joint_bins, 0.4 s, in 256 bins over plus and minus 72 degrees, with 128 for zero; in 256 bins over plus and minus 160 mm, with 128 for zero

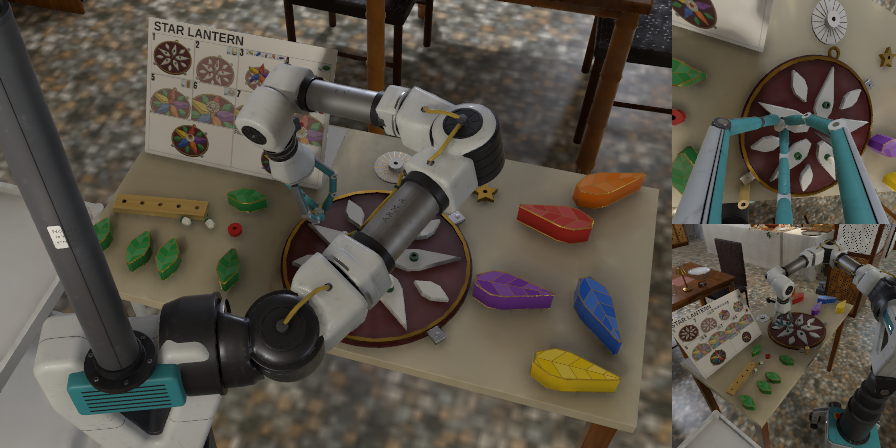R joints 114 52 -112 109 -95 90 5, 501 -270 97, 9 -28 -96, -65 -75 16, 12, tips 0 -15 199, 8 4 198, -12 7 199. Torso joints 293. Base. Camera -512 -263 1304, 63 -2 -78, -8 -100 -4

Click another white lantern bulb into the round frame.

124 162 135 103 164 134 71 0 128 129 128 128 128 128 128 128 128 128 128 128 128
